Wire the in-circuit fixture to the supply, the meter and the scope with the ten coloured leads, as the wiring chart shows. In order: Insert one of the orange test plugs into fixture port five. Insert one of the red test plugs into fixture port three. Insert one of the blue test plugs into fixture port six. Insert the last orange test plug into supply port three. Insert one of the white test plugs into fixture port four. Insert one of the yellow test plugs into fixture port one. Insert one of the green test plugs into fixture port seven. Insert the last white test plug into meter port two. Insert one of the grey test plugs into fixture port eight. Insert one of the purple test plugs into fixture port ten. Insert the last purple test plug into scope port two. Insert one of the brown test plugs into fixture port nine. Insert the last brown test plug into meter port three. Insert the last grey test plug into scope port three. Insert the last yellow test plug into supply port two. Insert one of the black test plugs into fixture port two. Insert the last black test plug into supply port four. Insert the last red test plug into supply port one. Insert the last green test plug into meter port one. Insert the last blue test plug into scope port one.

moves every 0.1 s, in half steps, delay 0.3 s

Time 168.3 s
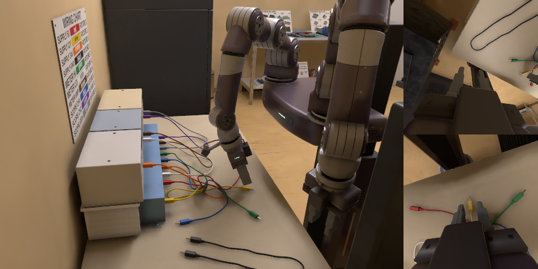C525 R533641470538593503507500400030e525523489 L562615387507598519443488582032e569498408

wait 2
R502514506499508519500
R501530510499516534500
R503530510499512525500
R502522506501504510500
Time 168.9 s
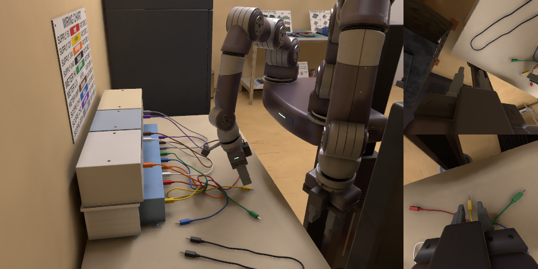C525 R532642470533594501505500400030e527522489 L562615387507598519443488582032e569498408

R501518504
R500514500
R501510502
R501508502498500501470
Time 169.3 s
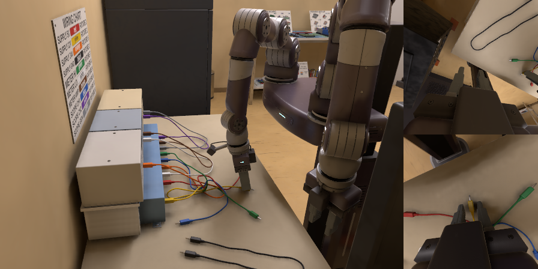C525 R533647471522598500499501400030e529524487 L562615387507598519443488582032e569498408

hold
hold
hold
hold
